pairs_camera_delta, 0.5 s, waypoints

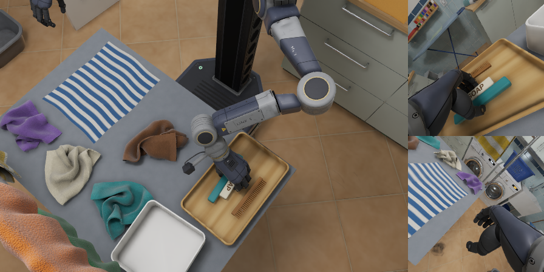R -504 -410 1206, 0 37 93, -47 82 -33, 50, tips 15 15 125, 21 79 125, 4 79 125, -12 80 122, -27 82 109. L 79 139 1102, 0 38 93, -78 -58 24, 45, tips 15 -16 124, 21 -77 126, 4 -75 125, -12 -74 121, -28 -72 110. Base. Camera 1099, 0 -37 -93

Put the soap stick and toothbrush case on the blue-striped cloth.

R: position x=+0 y=+0 z=+0 grip=-1 thumb thumb_x=+0 thumb_y=+0 thumb_z=+0 index index_x=+0 index_y=+0 index_z=+0 middle middle_x=+0 middle_y=+0 middle_z=+0 ring ring_x=+0 ring_y=+0 ring_z=+0 | L: position x=-8 y=-34 z=-68 rotation rx=+0.0 ry=+0.6 rz=+2.1 grip=-15 thumb thumb_x=+1 thumb_y=-15 thumb_z=-2 index index_x=+0 index_y=+7 index_z=+0 middle middle_x=+0 middle_y=+6 middle_z=-1 ring ring_x=+0 ring_y=+2 ring_z=+0 little little_x=+0 little_y=+0 little_z=+0 | base forward=+0 left=+0 turn_left=+0.0
